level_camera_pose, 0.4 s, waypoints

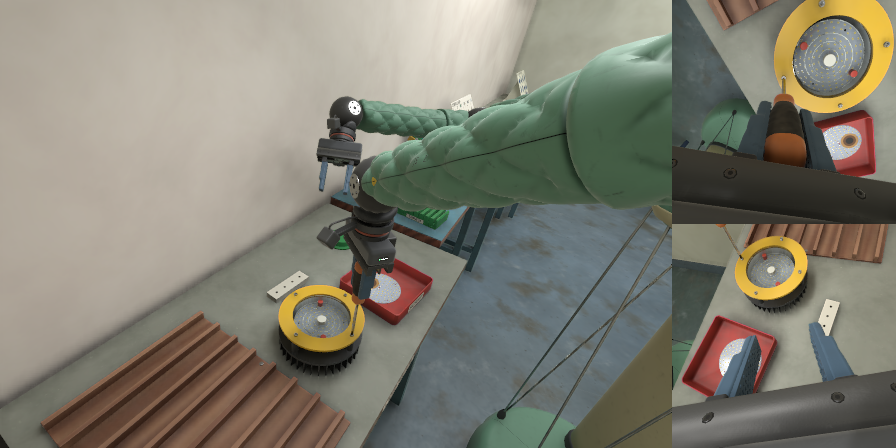R 31 394 792, -9 70 -70, -99 0 13, 50. L 87 438 486, 0 100 0, -32 0 95, 27. Base. Camera 658, 5 53 84, 100 -9 0
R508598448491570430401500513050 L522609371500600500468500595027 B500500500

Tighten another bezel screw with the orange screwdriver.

L522610371500600500551500586000
